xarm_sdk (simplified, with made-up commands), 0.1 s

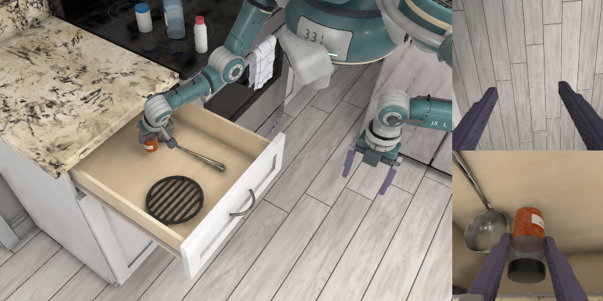R 314 -422 100, -17 -46 -87, 94 -34 0, 43. L 225 200 236, 0 0 -100, 0 100 0, 80. Camera 883 273 999, -54 -39 -75, -57 82 -1
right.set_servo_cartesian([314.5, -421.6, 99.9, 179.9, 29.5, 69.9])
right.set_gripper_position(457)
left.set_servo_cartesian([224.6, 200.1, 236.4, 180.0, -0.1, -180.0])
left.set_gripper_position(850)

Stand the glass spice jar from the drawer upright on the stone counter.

right.set_servo_cartesian([317.0, -422.6, 157.0, 180.1, 30.0, 73.8])
right.set_gripper_position(356)
left.set_servo_cartesian([224.7, 199.9, 236.4, 180.0, 0.0, -179.9])
